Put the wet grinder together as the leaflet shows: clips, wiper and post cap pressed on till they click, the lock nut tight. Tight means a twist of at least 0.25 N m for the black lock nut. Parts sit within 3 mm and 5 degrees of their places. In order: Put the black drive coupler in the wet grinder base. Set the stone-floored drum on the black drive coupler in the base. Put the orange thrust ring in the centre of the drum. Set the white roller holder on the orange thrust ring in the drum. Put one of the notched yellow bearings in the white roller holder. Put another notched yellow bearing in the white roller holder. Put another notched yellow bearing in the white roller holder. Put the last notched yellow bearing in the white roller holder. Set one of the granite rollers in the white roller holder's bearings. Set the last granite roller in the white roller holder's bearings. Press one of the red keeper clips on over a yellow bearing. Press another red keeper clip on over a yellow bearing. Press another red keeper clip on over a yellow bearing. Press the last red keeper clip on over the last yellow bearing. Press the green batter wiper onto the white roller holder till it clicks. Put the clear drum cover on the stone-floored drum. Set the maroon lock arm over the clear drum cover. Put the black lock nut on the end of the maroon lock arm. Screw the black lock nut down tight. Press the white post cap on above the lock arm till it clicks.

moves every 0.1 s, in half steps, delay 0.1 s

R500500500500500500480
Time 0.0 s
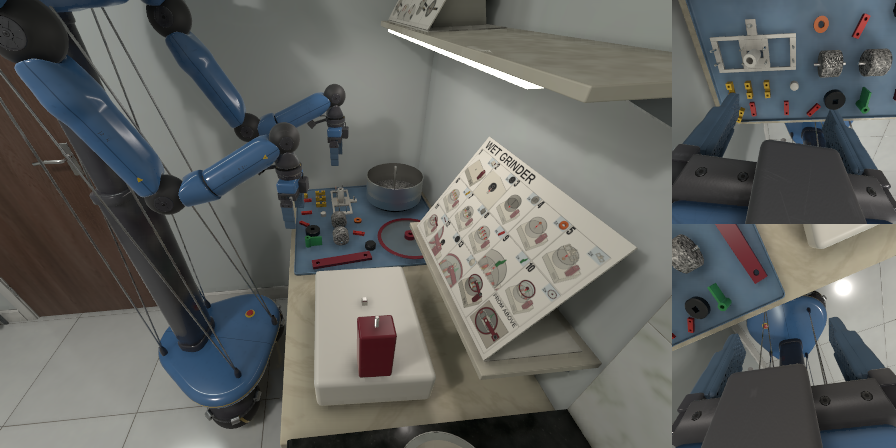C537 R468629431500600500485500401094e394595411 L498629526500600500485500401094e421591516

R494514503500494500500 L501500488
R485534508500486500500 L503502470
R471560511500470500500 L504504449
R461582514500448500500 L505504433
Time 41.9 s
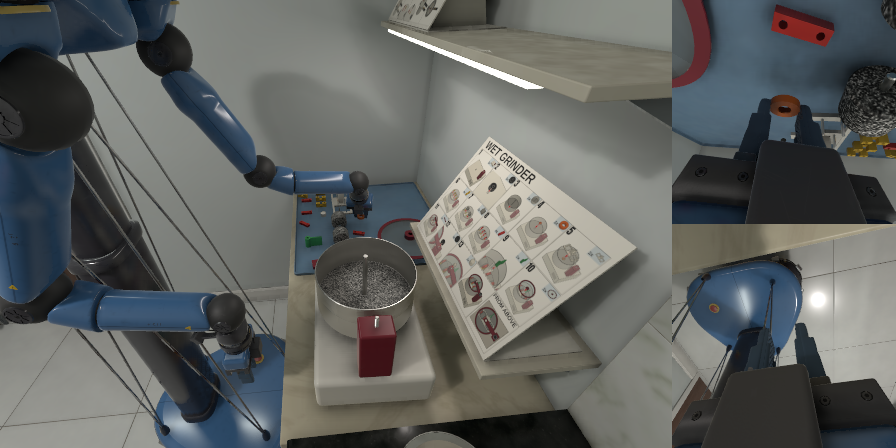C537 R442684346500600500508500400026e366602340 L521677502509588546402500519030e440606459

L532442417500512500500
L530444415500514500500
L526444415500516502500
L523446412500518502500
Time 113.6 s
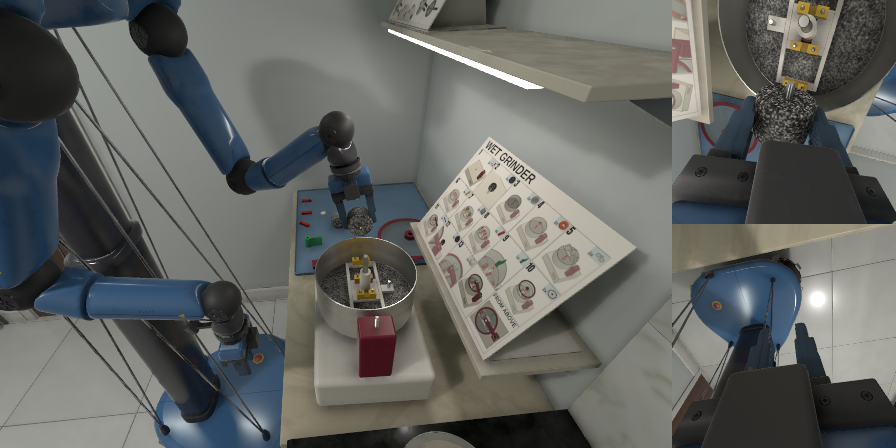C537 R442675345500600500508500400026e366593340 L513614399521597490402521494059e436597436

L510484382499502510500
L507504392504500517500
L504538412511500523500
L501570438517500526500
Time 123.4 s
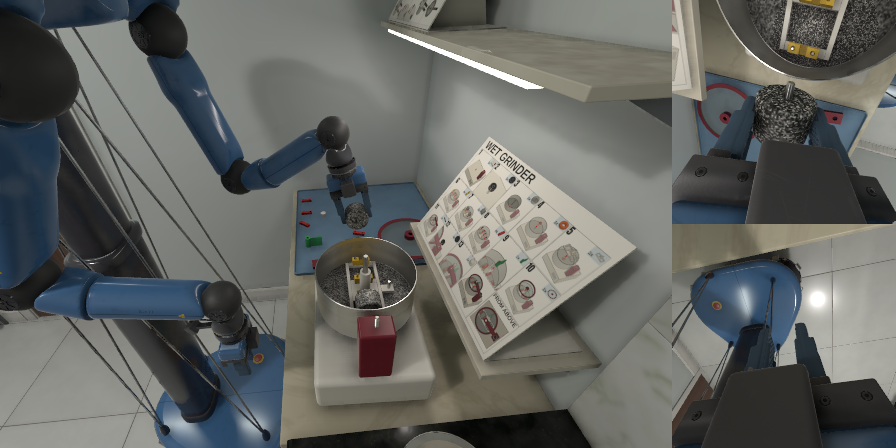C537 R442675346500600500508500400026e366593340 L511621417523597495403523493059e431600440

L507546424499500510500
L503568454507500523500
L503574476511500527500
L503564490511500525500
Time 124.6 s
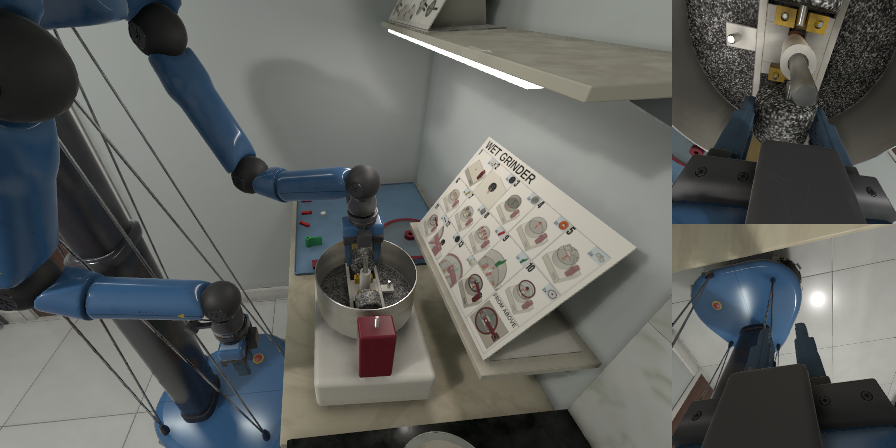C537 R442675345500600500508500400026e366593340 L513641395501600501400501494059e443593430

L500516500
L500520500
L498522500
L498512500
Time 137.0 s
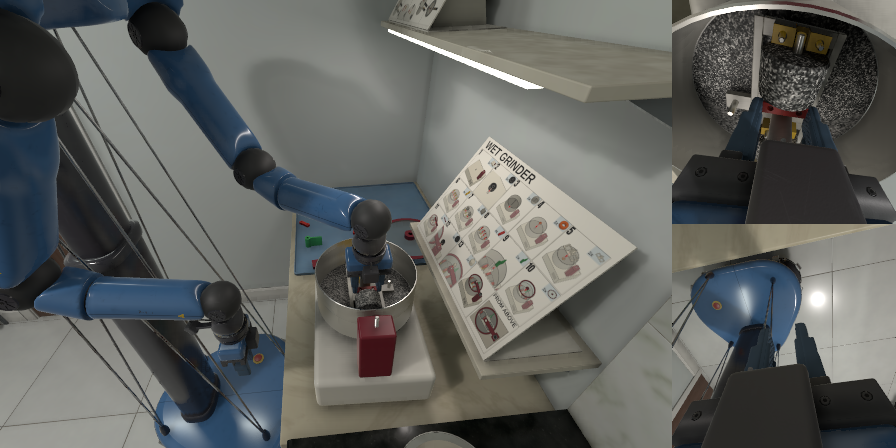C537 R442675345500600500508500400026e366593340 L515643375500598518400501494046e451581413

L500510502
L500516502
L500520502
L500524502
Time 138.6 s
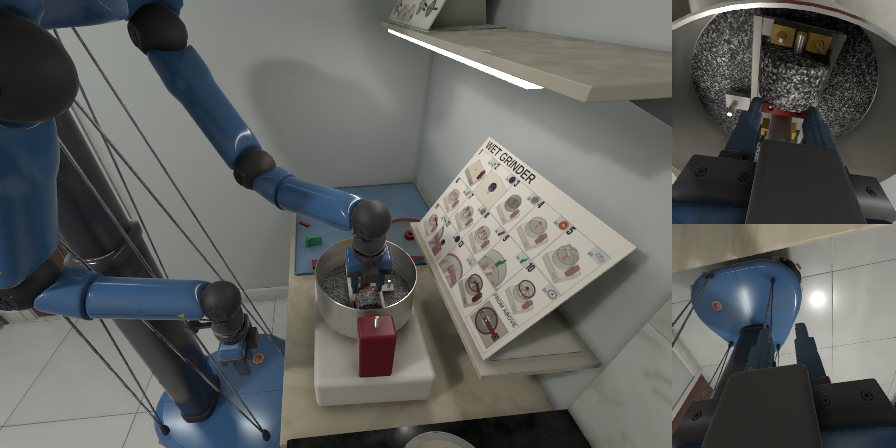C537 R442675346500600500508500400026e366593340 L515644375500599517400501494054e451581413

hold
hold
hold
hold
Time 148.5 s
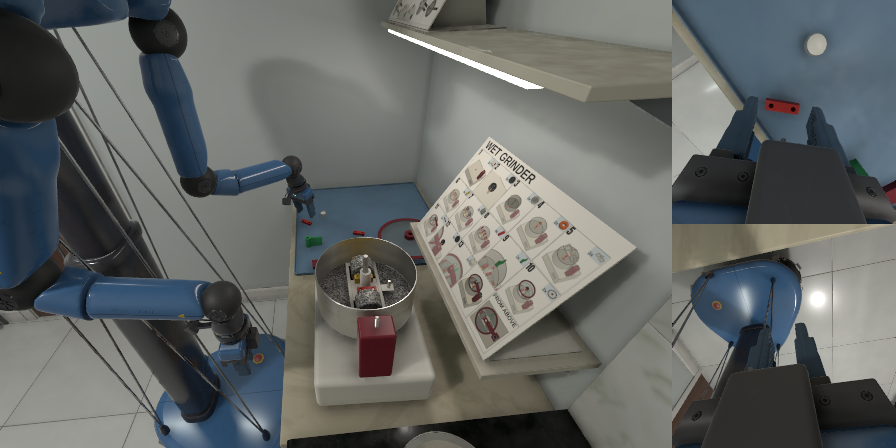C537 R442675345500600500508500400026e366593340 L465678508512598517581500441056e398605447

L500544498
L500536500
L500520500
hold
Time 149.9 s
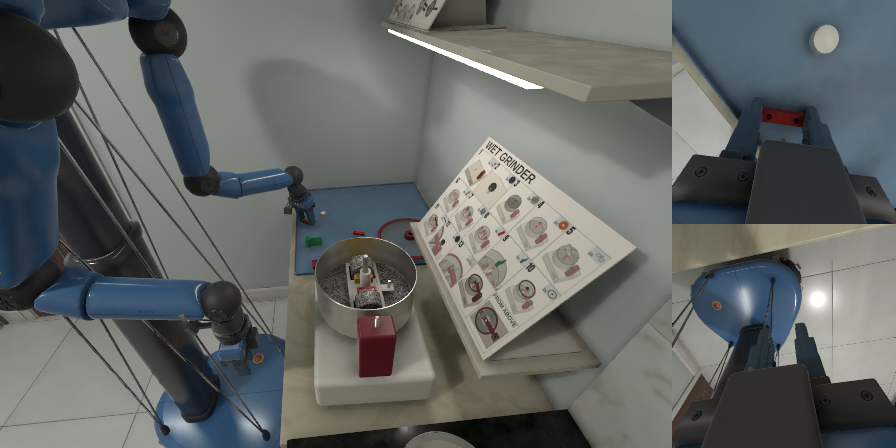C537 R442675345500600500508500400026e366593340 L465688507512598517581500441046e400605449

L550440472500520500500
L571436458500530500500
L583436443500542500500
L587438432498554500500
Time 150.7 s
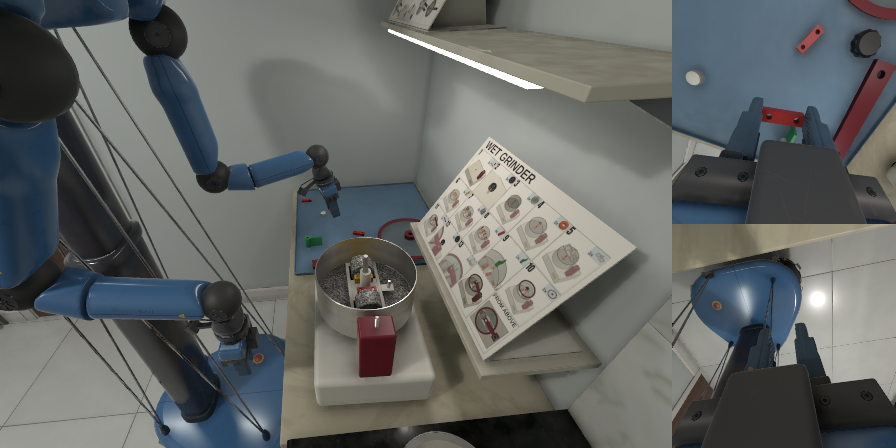C537 R442675346500600500508500400026e366593340 L496660482520598506526500404046e408605453

L562440403500574500500
L554440398498574500500
L547440395498574500500
L541438392498574500500
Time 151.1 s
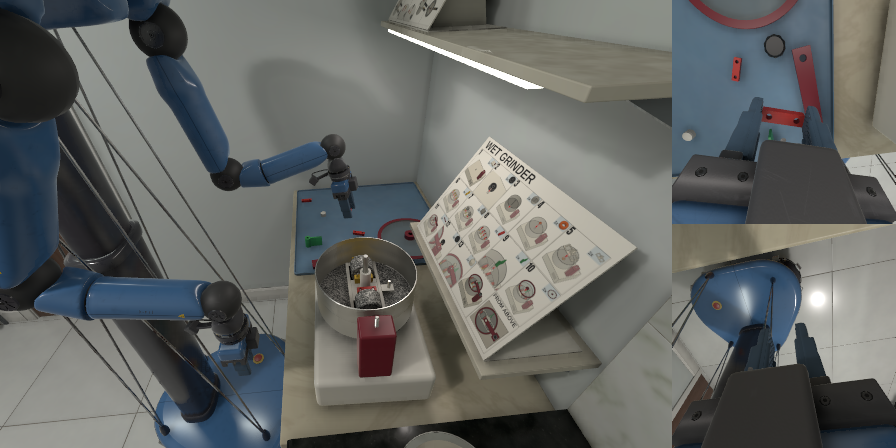C537 R442675345500600500508500400026e366593340 L509647460520598494470500404046e418604453

L535438389500570502500
L529440389500568502500
L521442388498566500500
L516444385498562500500
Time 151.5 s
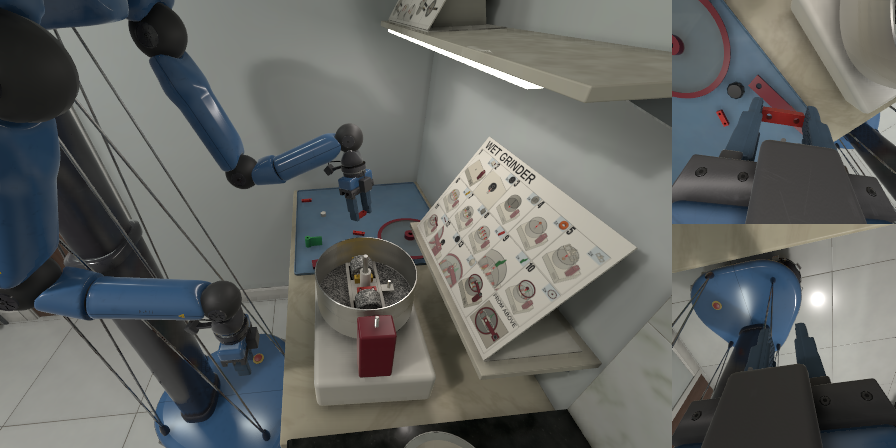C537 R442675345500600500508500400026e366593340 L516633436514598485426500433046e431601450

L508454380498558500500
L500468377498554500500
L493484376500548500500
L488500378500542500500
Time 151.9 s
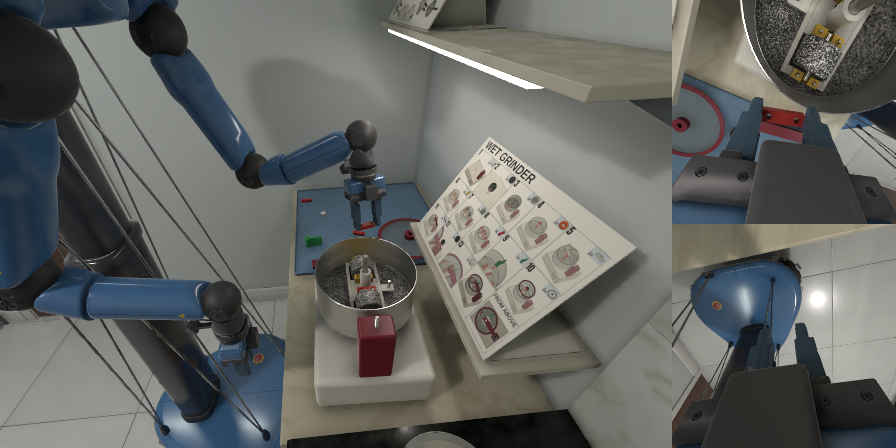C537 R442675345500600500508500400026e366593340 L518625409506598481404500471046e441596441

L484518393498532500500
L484536416498522500500
L488548446498512500500
L493550473498504500500
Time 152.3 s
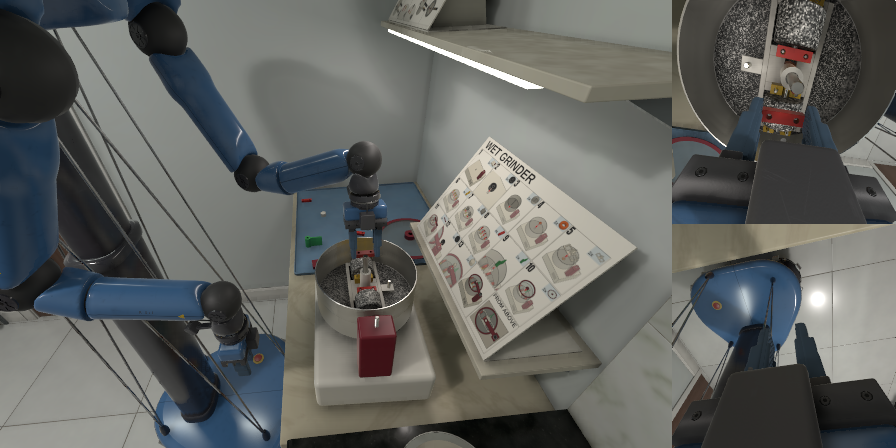C537 R442675345500600500508500400026e366593340 L514630387501598480400500493046e444593432

L497534492
L500512500500500500500
hold
hold
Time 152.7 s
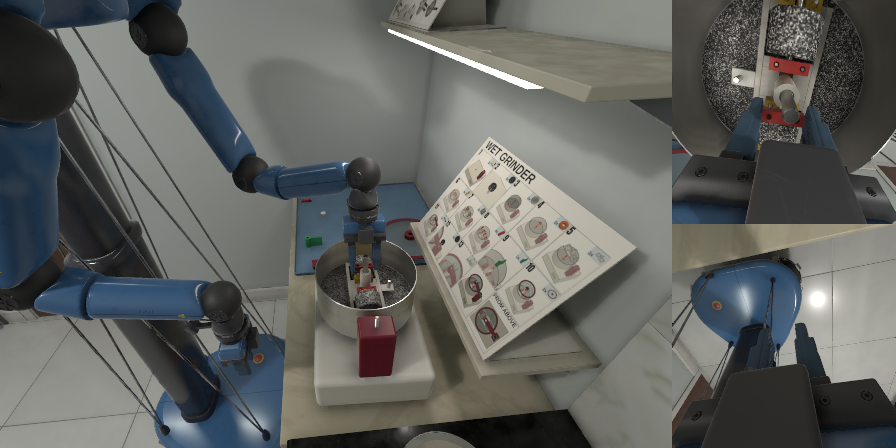C537 R442675346500600500508500400026e366593340 L514636385501598479400500494046e443594431

L500510502
L500520502
L500520502
L502514502
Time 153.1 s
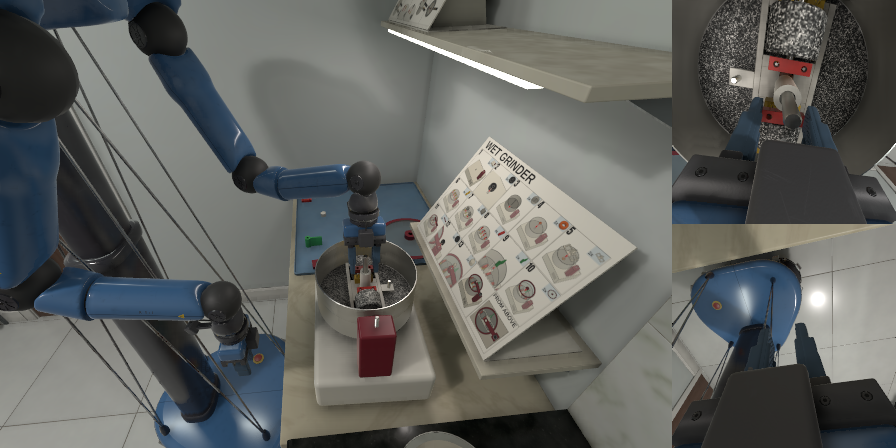C537 R442675345500600500508500400026e366593340 L514638385501598480400499494046e442594431

L500518502
L500522500
L500514500
hold
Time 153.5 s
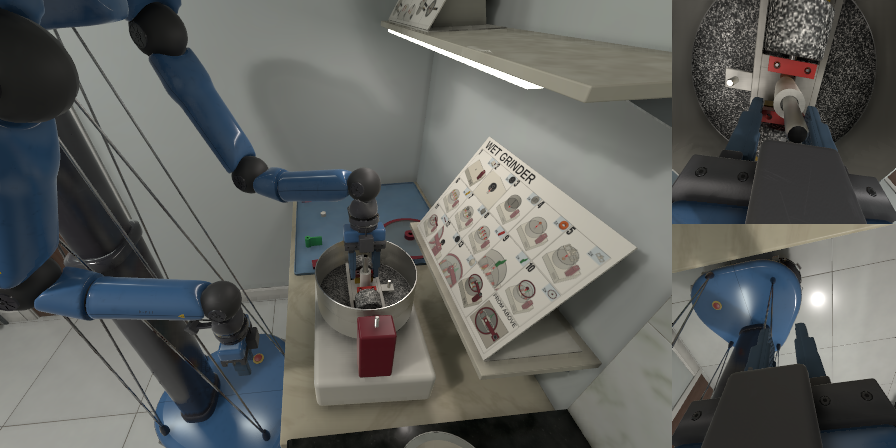C537 R442675345500600500508500400026e366593340 L514643385500598479400499494046e442594432

hold
L500510500
L500516500
L500520500
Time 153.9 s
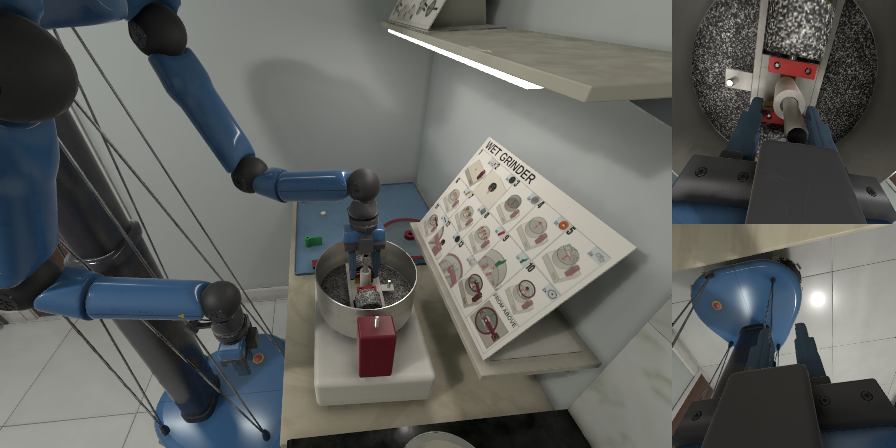C537 R442675346500600500508500400026e366593340 L514643385501598479400500494046e442594432

L500524500
L500524500502498500500
L500522500
L500514500
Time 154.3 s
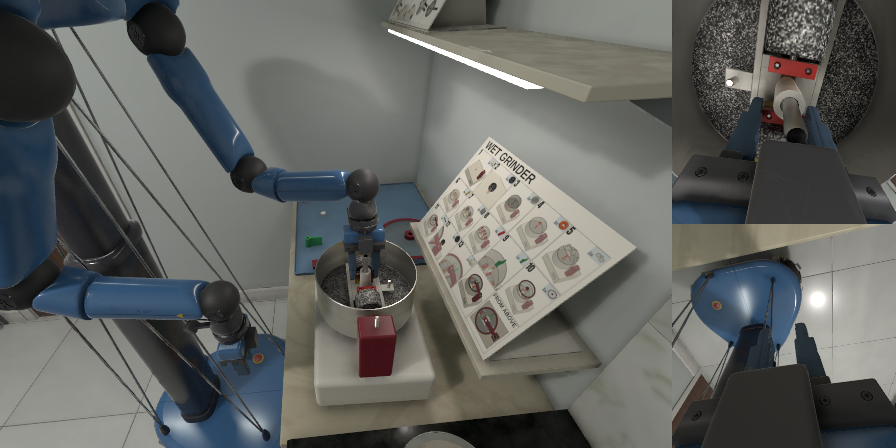C537 R442675346500600500508500400026e366593340 L514643385502598479400500494046e442594432

L500506500
L500504500
hold
L500504500500500500500
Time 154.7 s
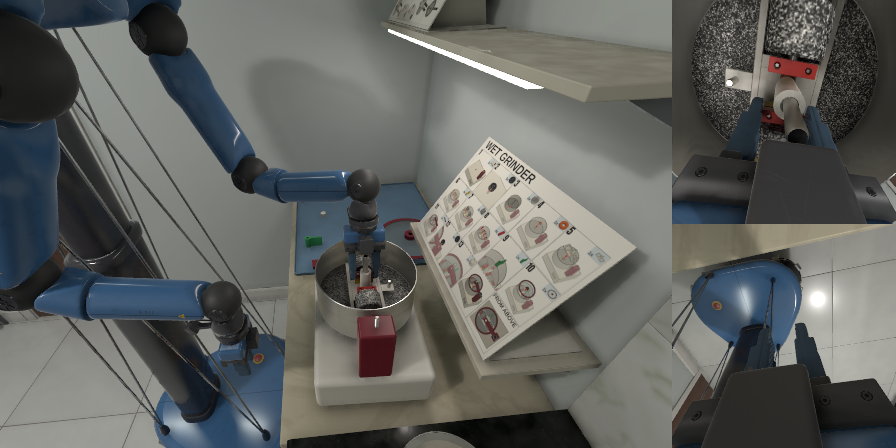C537 R442675345500600500508500400026e366593340 L514643385501598480400500494046e442594432

hold
L500504500500500500510
L500504500500500500506
hold
hold
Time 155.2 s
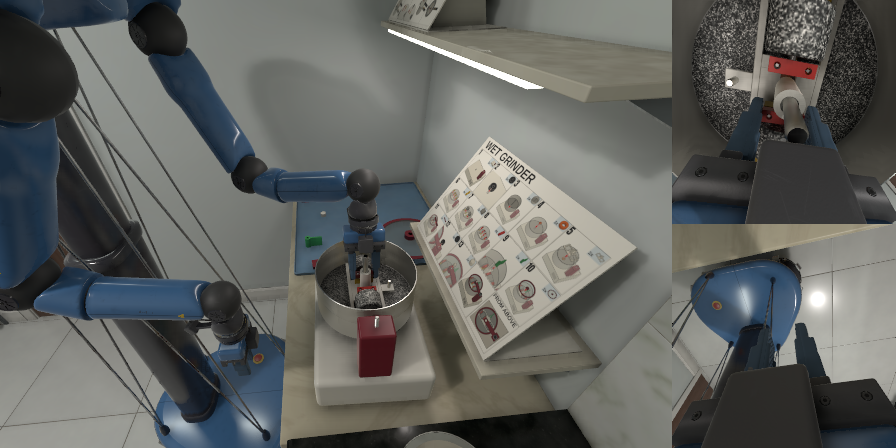C537 R442675345500600500508500400026e366593340 L514643385501598479400500494046e442594432

L500500500
hold
hold
hold
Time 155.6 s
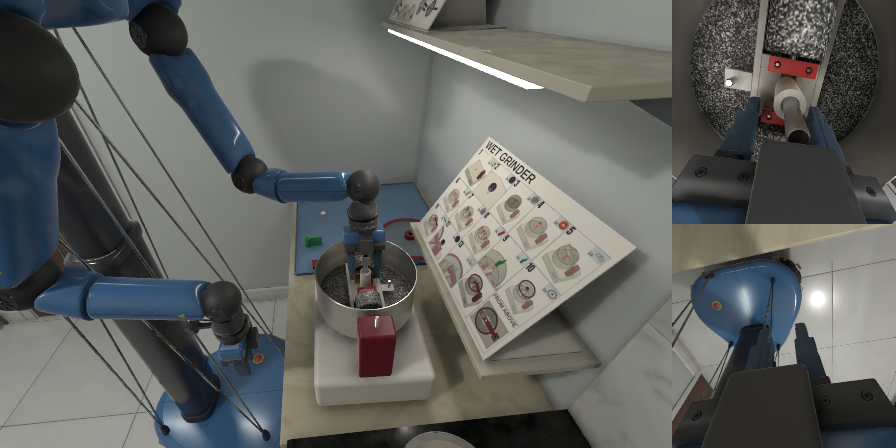C537 R442675345500600500508500400026e366593340 L514644385501598479400500494052e442594432

hold
hold
L502474504
L505448511500498500500
L515434530500492500500
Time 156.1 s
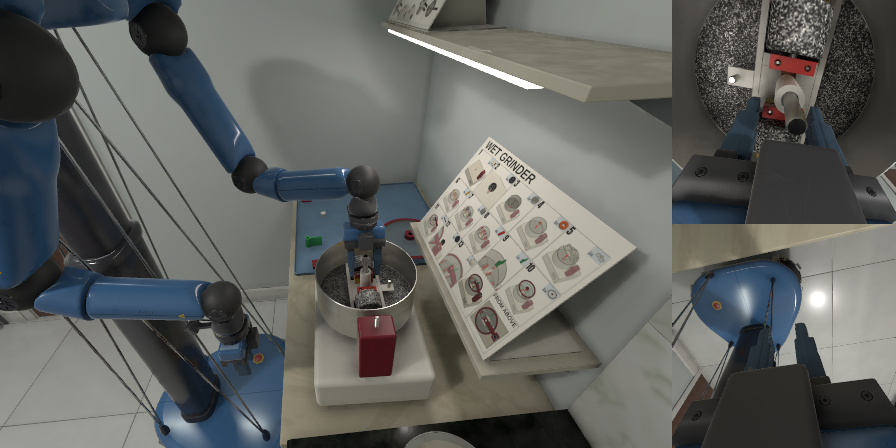C537 R442675345500600500508500400026e366593340 L514639386501598479400500493052e442594432

L524432555500486500500
L534446587500476500500
L537466609502466502500
L536486619502458502500
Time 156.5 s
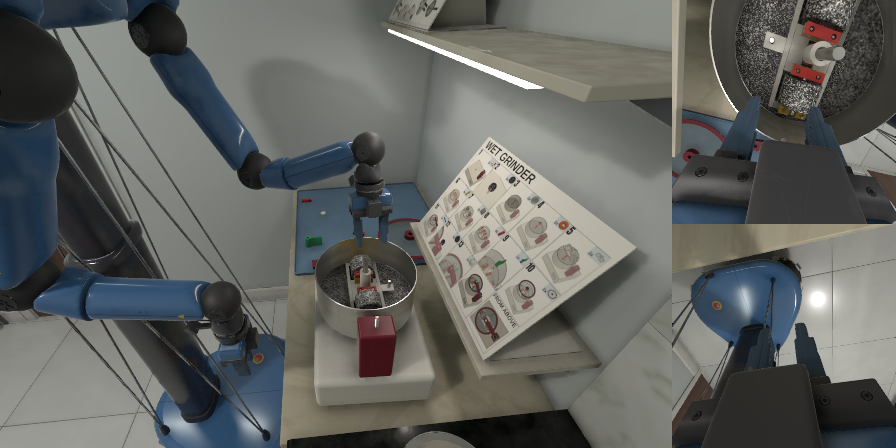C537 R442675345500600500508500400026e366593340 L520627401505598480402500479052e445593436

L532502623500452500500
L522520623500448500500
L516530621500444500500
L510536620502440500500
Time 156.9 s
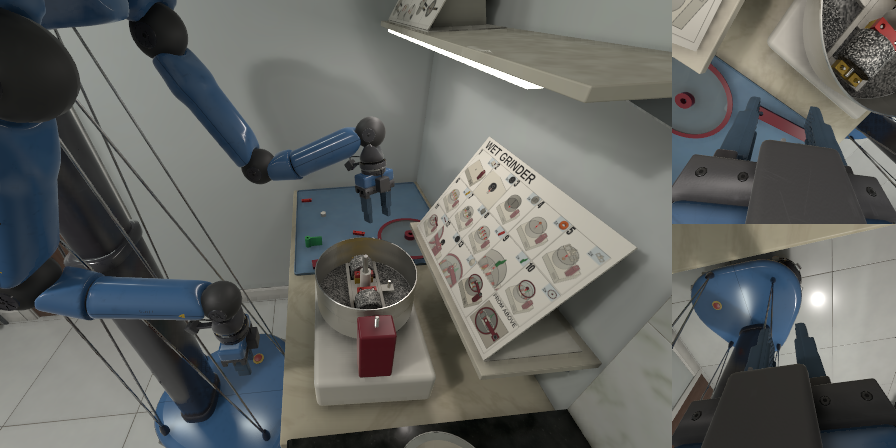C537 R442675346500600500508500400026e366593340 L527628428511598482417499444052e445595445

L504540621502438500500
L496542620502434498500
L490542622502430498500
L484540621500430500500
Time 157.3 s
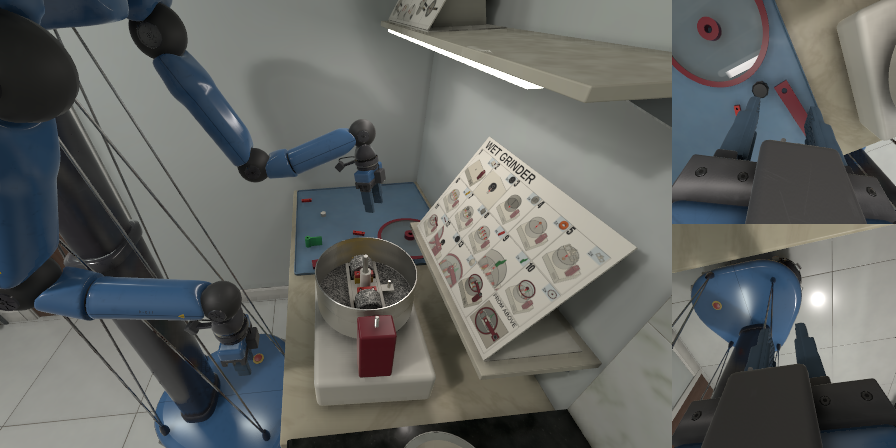C537 R442675345500600500508500400026e366593340 L527637456518598490455500411052e439597453

L476540620500428500500
L468542617502426500500
L462542616502426500500
L456540614502426500500
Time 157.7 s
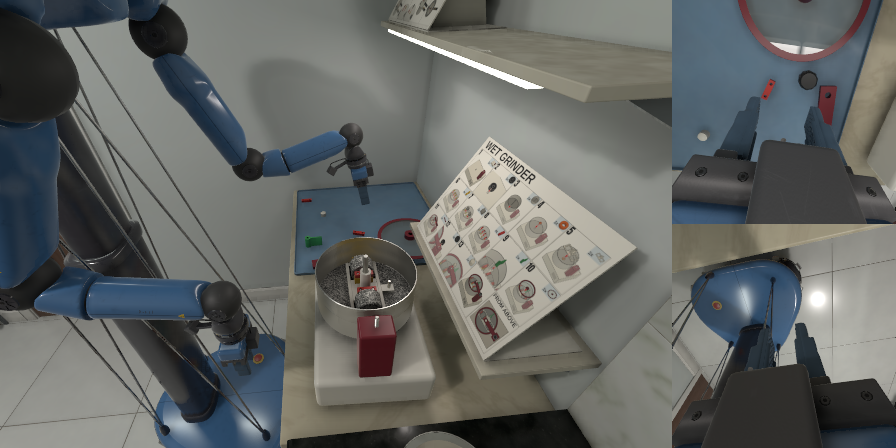C537 R442675345500600500508500400026e366593340 L521647482520598501510499400052e433599459

L449542611502426500500
L443540608502426500500
L437540603502428500500
L430542600502430500500
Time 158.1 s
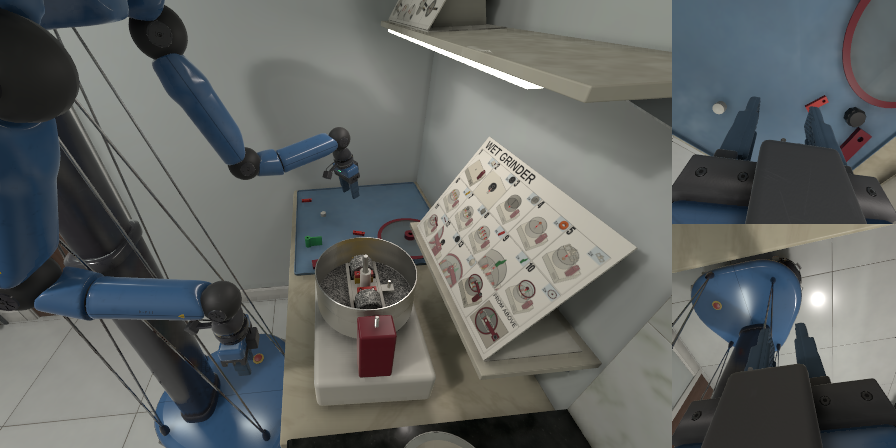C537 R442675345500600500508500400026e366593340 L509656507516598512562500422052e429600463

L424542596502434500500
L419540591500438500500
L415540587500440500500
L410540580502444500500
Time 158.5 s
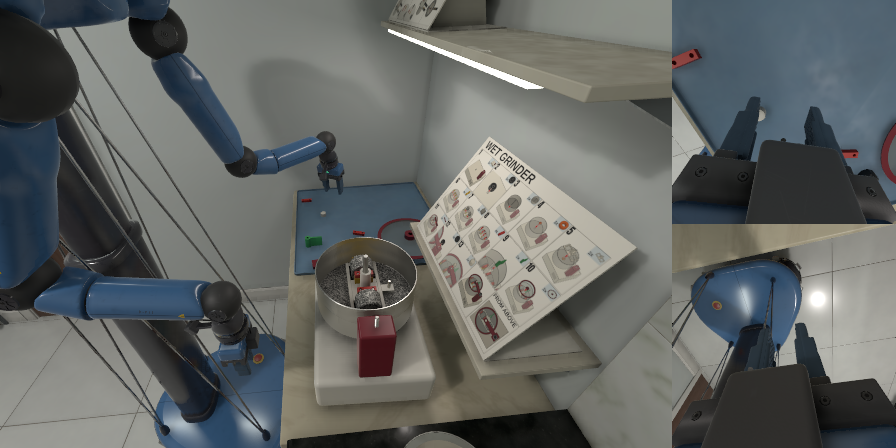C537 R442675345500600500508500400026e366593340 L491665529508598518593499462052e425601468

L406540575502450500500
L405540567502456500500
L411536558502464500500
L426528544500476502500
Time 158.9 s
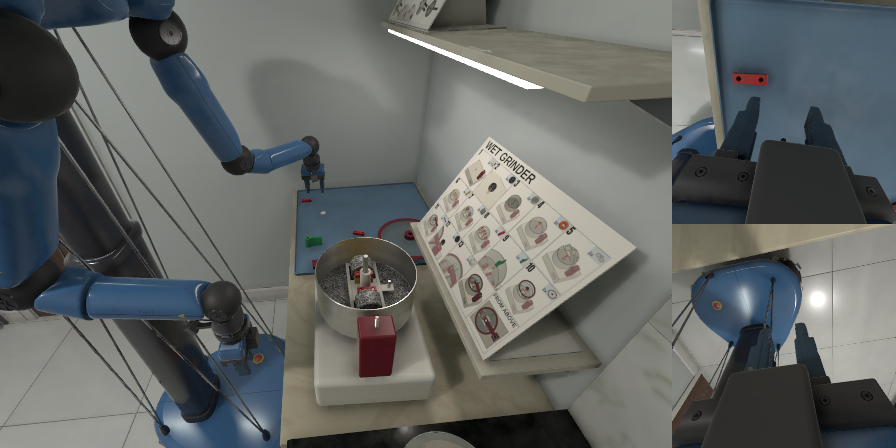C537 R442675346500600500508500400026e366593340 L470675545501598521600499499052e421601472

L448520530500486502500
L474510515502494500500
L492502503502498500500
hold
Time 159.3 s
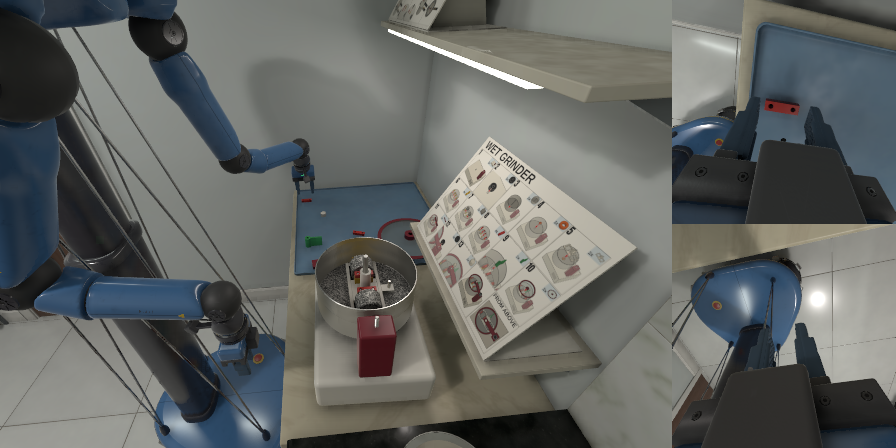C537 R442675346500600500508500400026e366593340 L461678550499598521600499509052e418601474

hold
L502512498500500500505
L502528496
L502534498500502502500
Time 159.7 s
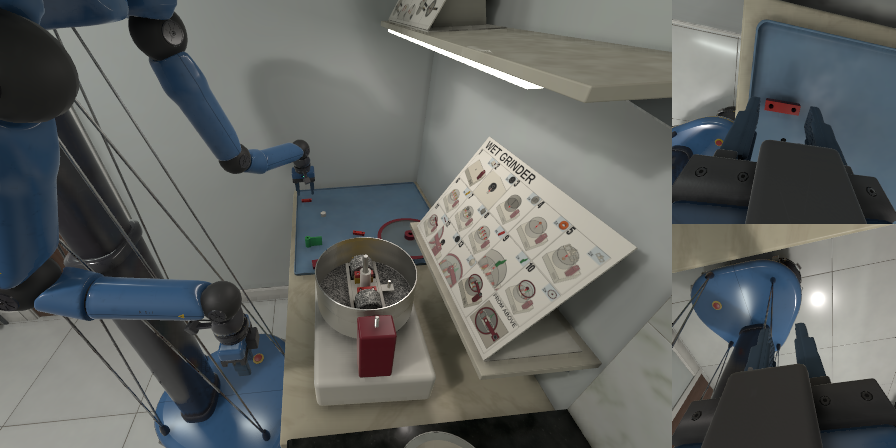C537 R442675345500600500508500400026e366593340 L461680550498598521600500509052e418601474

L500534498
L500528498
L500520498
L500510500
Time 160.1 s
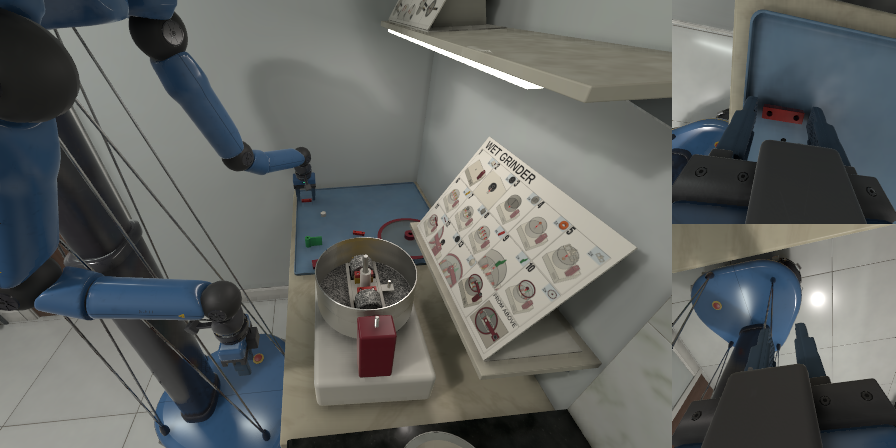C537 R442675346500600500508500400026e366593340 L461687550498598521600501508057e420600476

L500502500
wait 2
L500500500500500500460
L500500500500500500460
L500500500500500500460
hold
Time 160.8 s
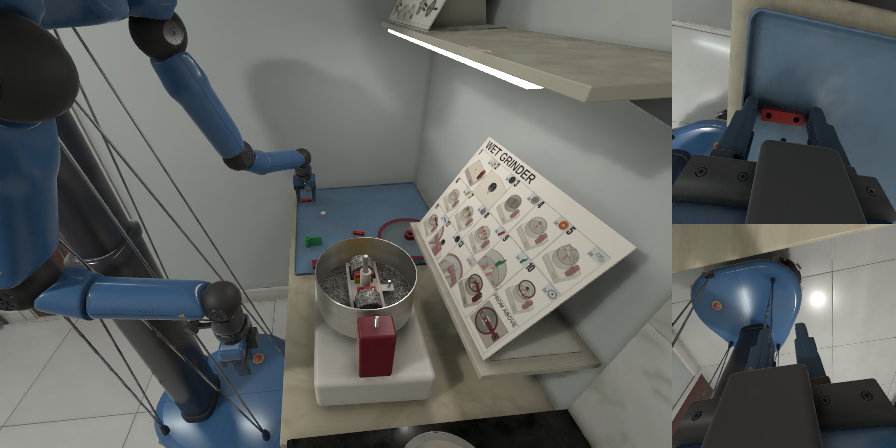C537 R442675345500600500508500400026e366593340 L461688550498598521600501508057e421599477

hold
L500498500500500500460
L500498500500500500490
L500500498500500500490
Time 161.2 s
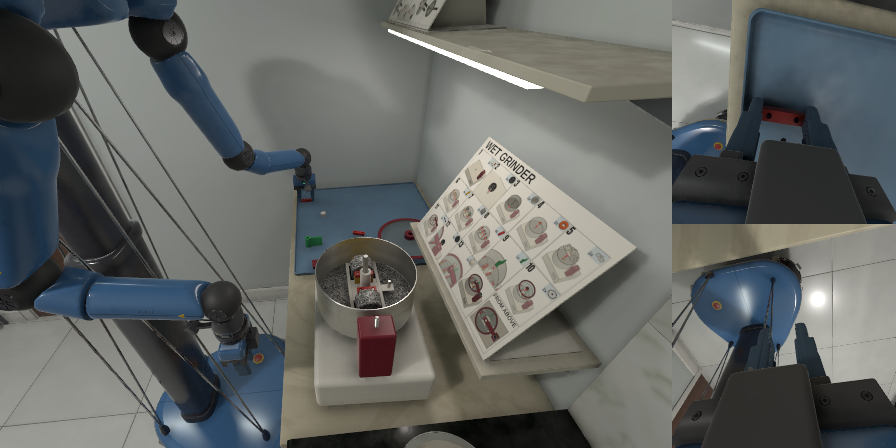C537 R442675345500600500508500400026e366593340 L461688550498598521600501508046e421599477

L506490497500502500490
L519468492500504500500
L541452481500510500500
L566448468500518500500
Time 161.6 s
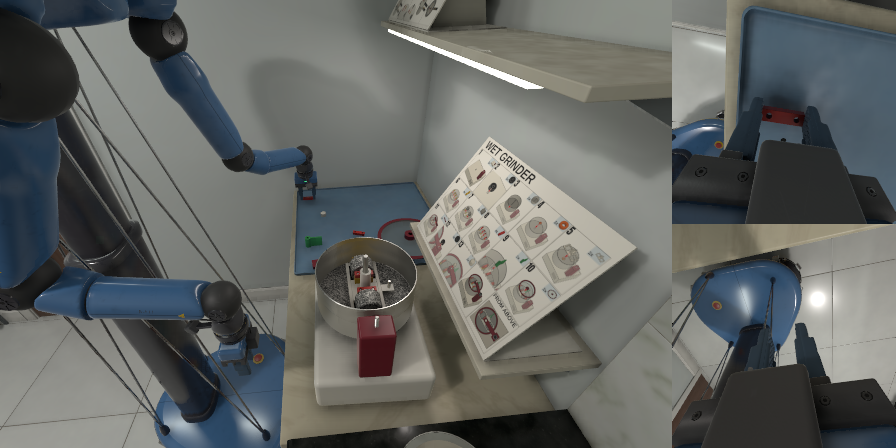C537 R442675346500600500508500400026e366593340 L464683548498598521600501505046e420600476

L588450456500526500500
L597456445498532500500
L600458437498538500500
L597458431500544500500
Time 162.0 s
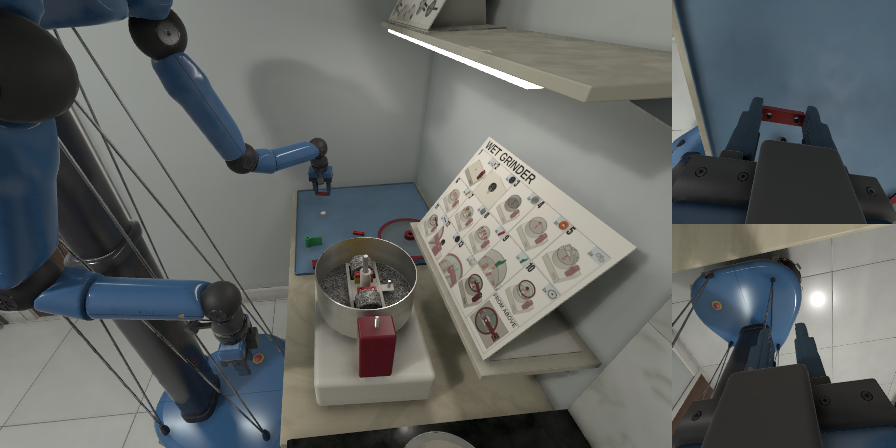C537 R442675345500600500508500400026e366593340 L484673537503598521599501484046e424600472

L592460424500548500500
L588460420498550498500
L585460415498554498500
L579460409500556500500
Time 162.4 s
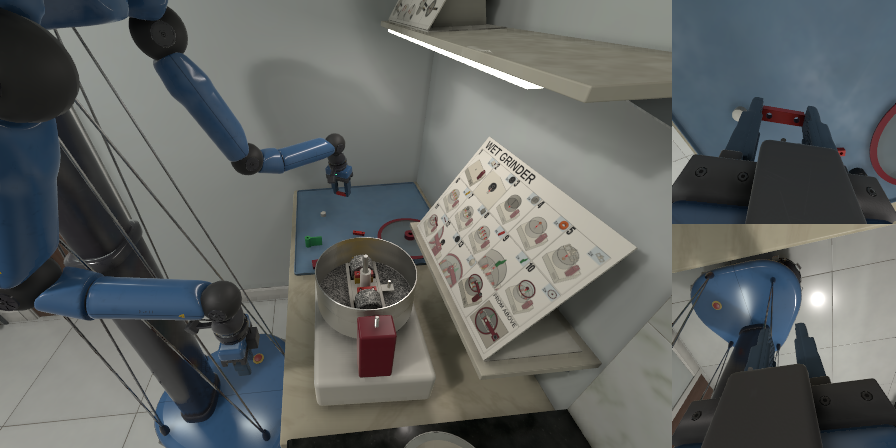C537 R442675345500600500508500400026e366593340 L504664520510598518586501448046e430599468

L574460406500558500500
L568460401498560500500
L562460399498560500500
L559460394498560500500
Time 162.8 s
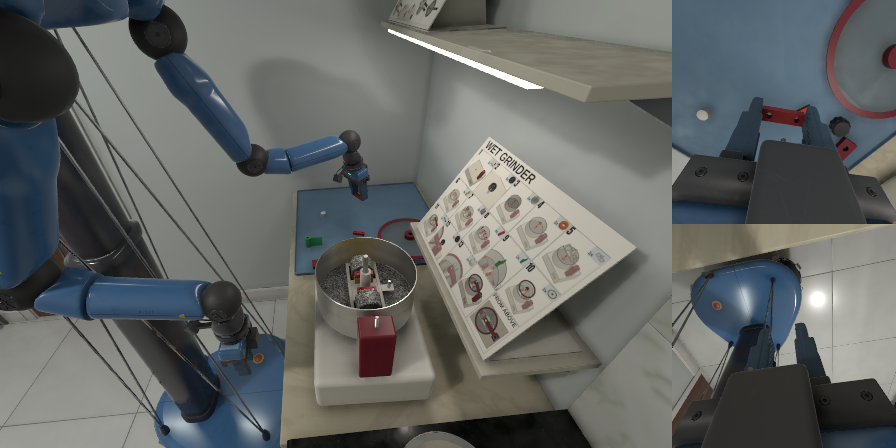C537 R442675345500600500508500400026e366593340 L521655498517598512554501416046e435598464

L551460391500560500500
L545458389500562500500
L539458388498562500500
L534460385498560500500
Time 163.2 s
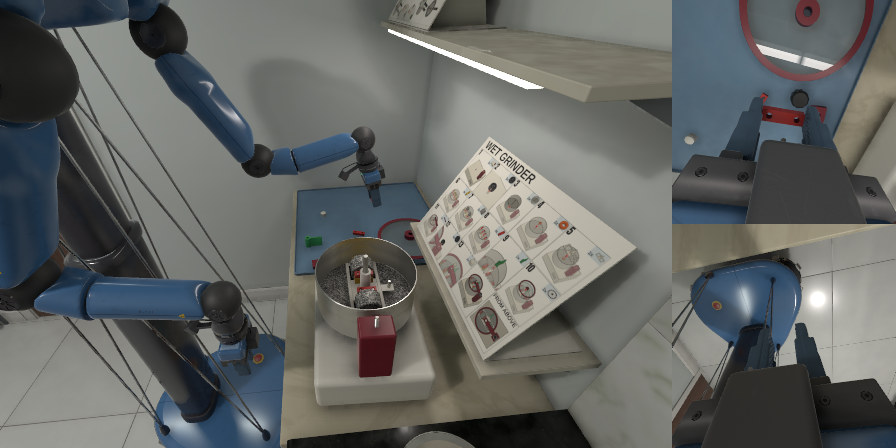C537 R442675345500600500508500400026e366593340 L532645474521598503509501400046e441596458

L528460384500560500500
L522458382500560500500
L514460381500558500500
L510460382498556500500
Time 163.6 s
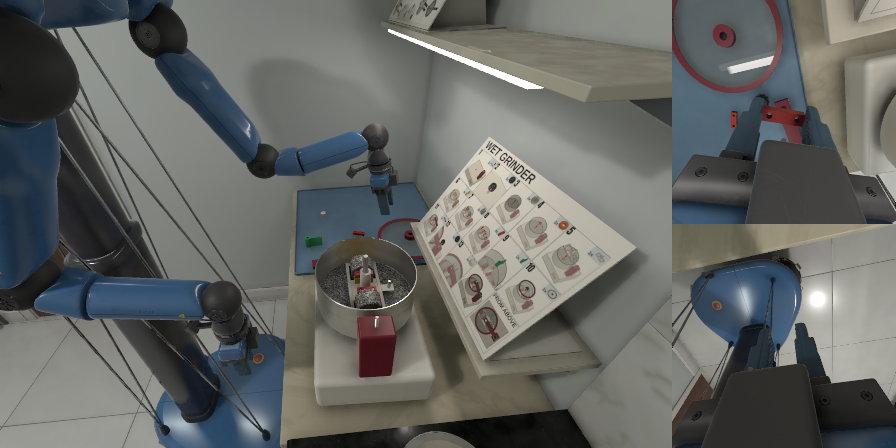C537 R442675345500600500508500400026e366593340 L537637447520598494463501407046e447594452

L502460381498554502500
L498460381500552500500
L492462380500552500500
L484468379500550500500
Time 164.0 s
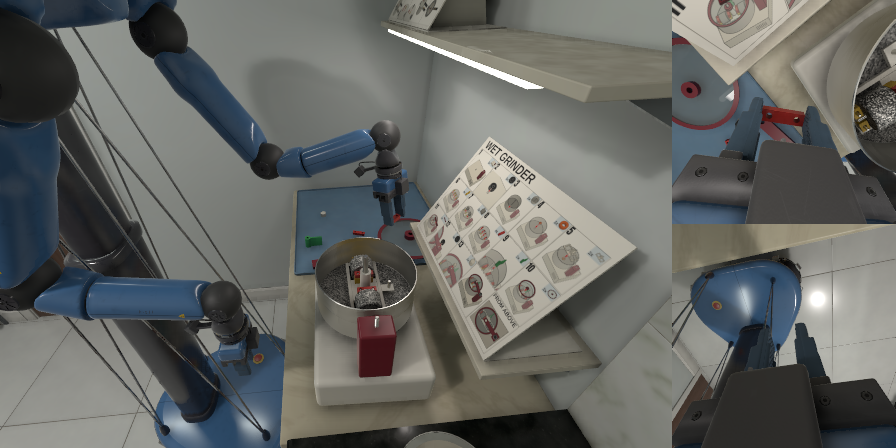C537 R442675345500600500508500400026e366593340 L538628420515598486428501431046e452590443

L480474379498546500500
L472480380498544502500
L466484381500542500500
L460490382500540500500
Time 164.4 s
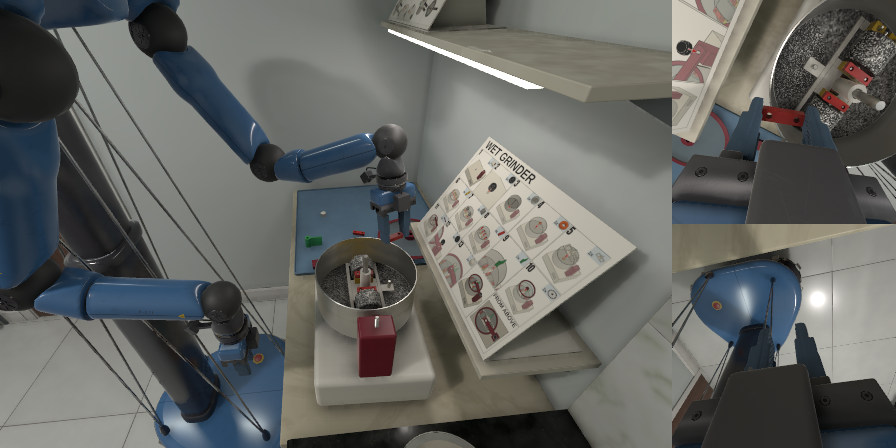C537 R442675345500600500508500400026e366593340 L532622393509598482408501461046e455586432

L453498386498536500500
L449510389498532500500
L449526401500526500500
L455542420500518500500
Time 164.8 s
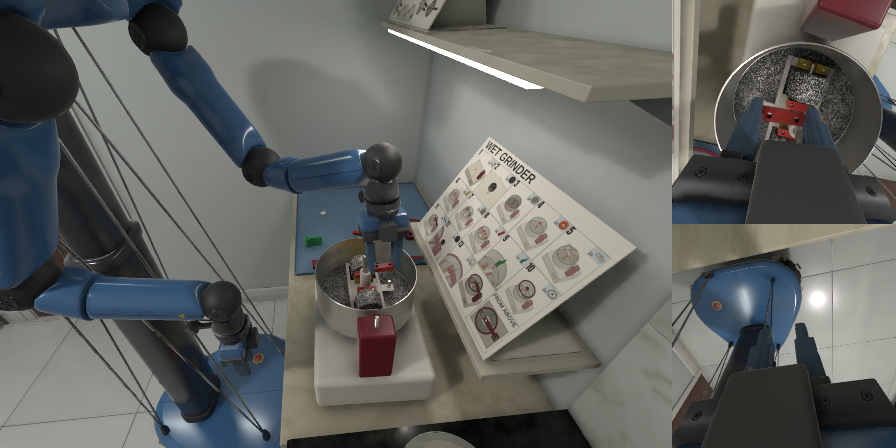C537 R442675345500600500508500400026e366593340 L522624368504598480401501487046e453584421

L468552444498510500500
L484554466498504500500
L494540483
L499518494
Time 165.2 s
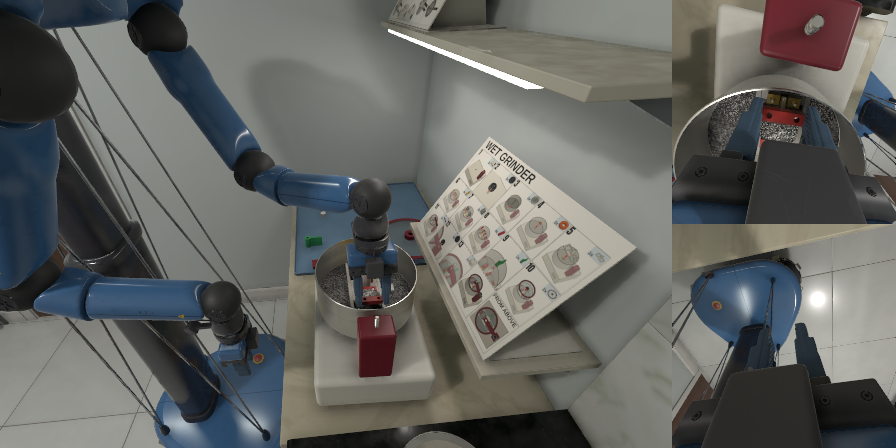C537 R442675345500600500508500400026e366593340 L516635357502598480400501494046e450583416

hold
hold
L500510500500502500500
L500520500
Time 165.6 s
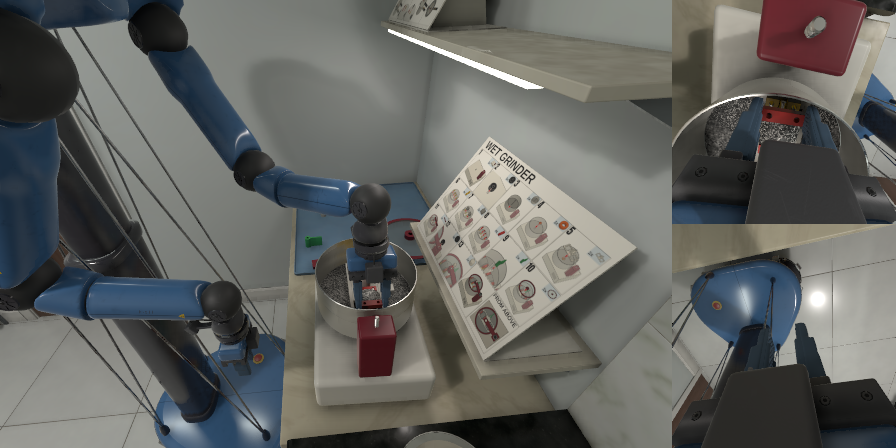C537 R442675345500600500508500400026e366593340 L516636356502598479400501494046e450583415

L500518500
L500514500
L500518500
L500522502
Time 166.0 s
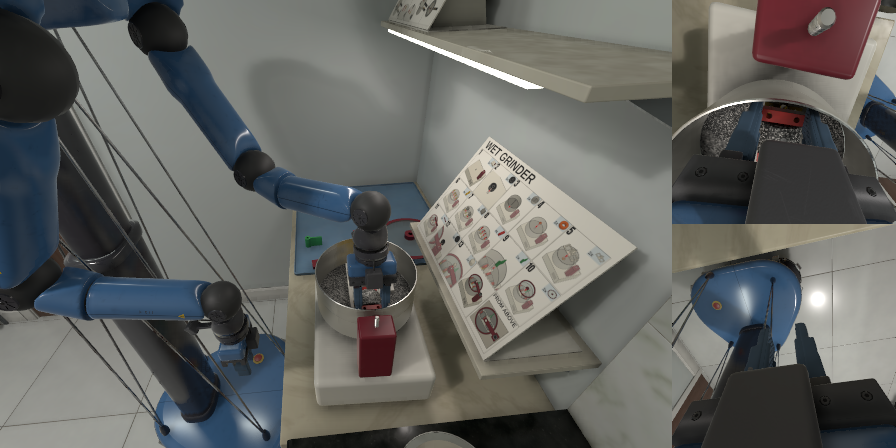C537 R442675345500600500508500400026e366593340 L516641356502598479400501494046e450583415

L500514502
hold
hold
L500512500
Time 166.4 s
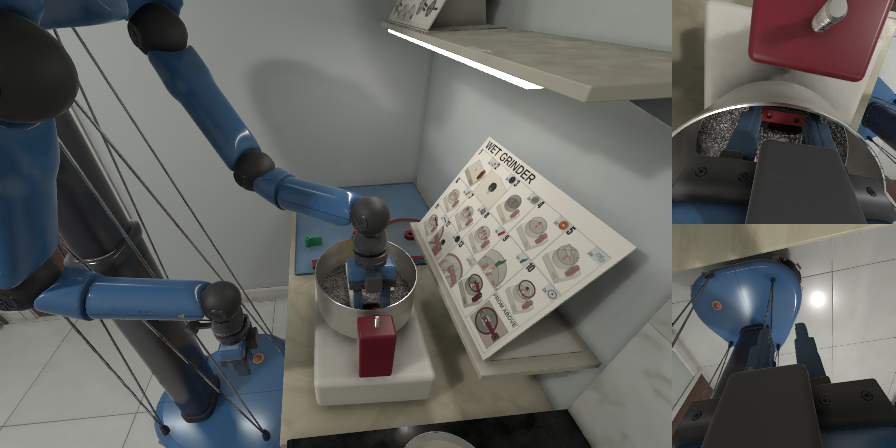C537 R442675345500600500508500400026e366593340 L516643356502598479400501494046e450583416

L500522500
L500528502
L498534502500500502500
L498536502
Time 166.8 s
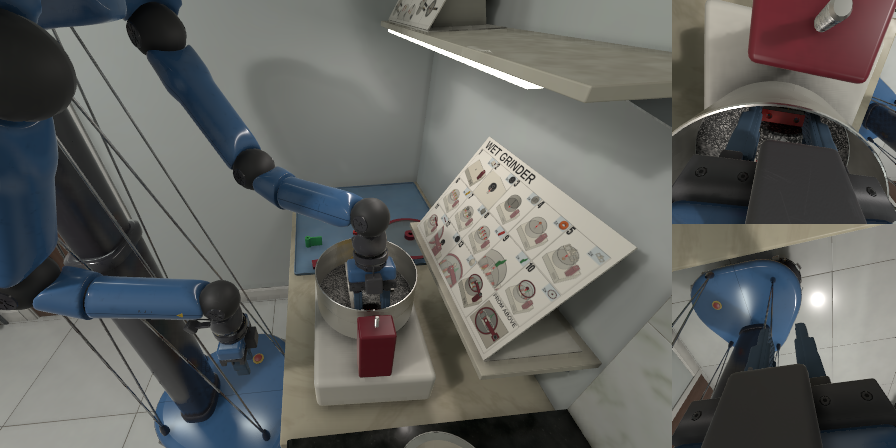C537 R442675346500600500508500400026e366593340 L516644356503598479400502494046e451582415

L498532502
L496516502502502502500
L494498501502504502500
L496492502
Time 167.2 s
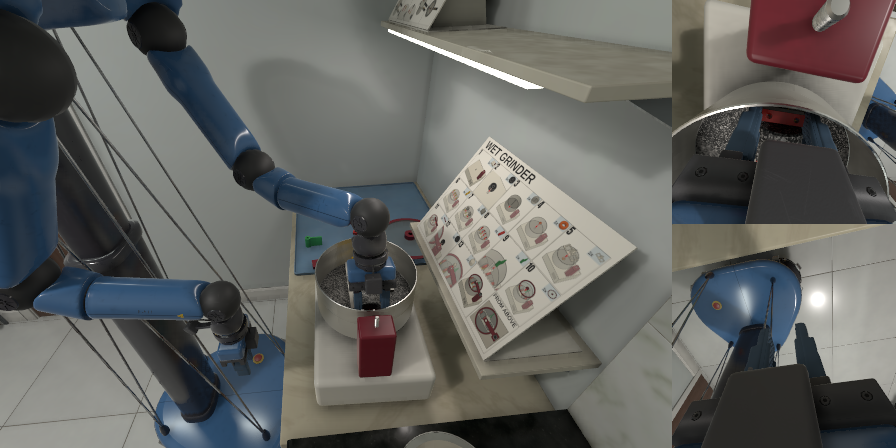C537 R442675345500600500508500400026e366593340 L516644356502598479400501495046e451583415

L498490500
L498490500
hold
hold
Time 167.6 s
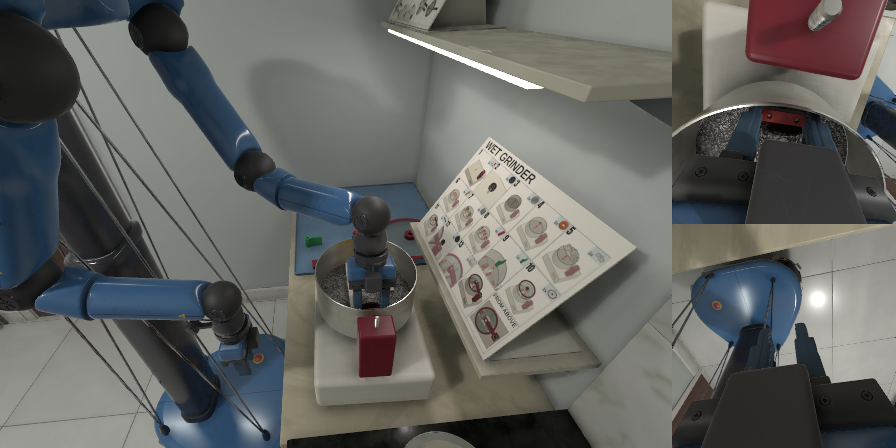C537 R443675345500600500508500400026e366593340 L516643356501598479400500496046e450584416

hold
L500498500502500500510
L498500502502500500506
L498500502
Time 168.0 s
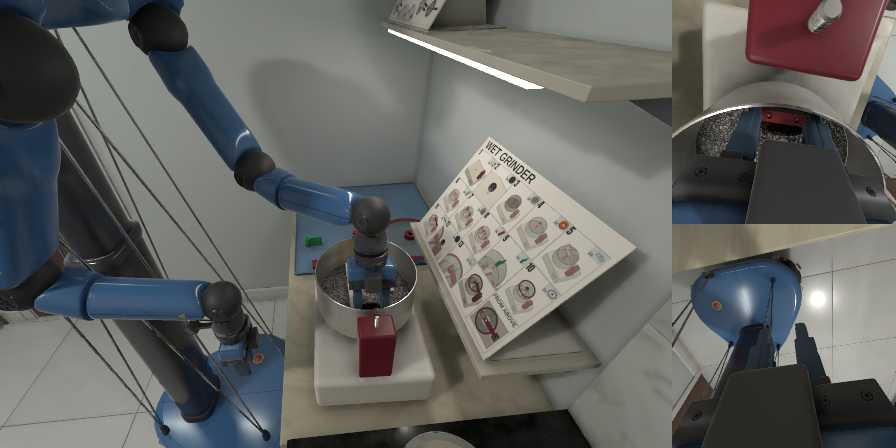C537 R443675345500600500508500400026e366593340 L516643356501598479400500496046e450583416

hold
hold
hold
hold
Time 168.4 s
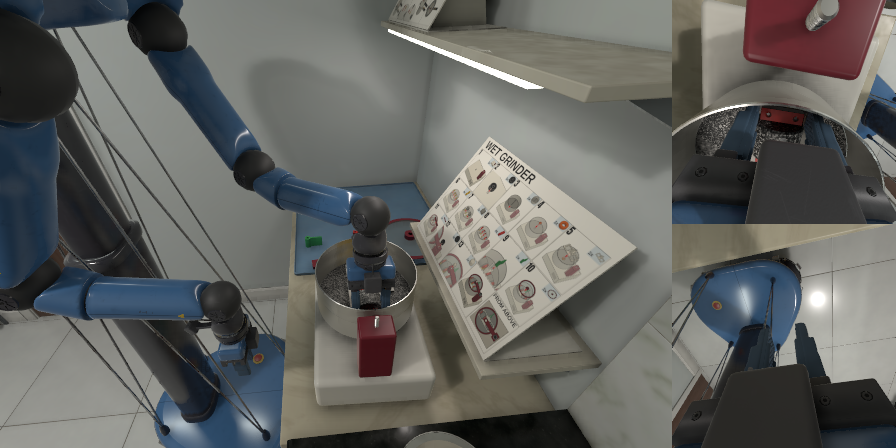C537 R442675345500600500508500400026e366593340 L515643356501598479400500496052e450583415

hold
hold
L500474504
L501446510
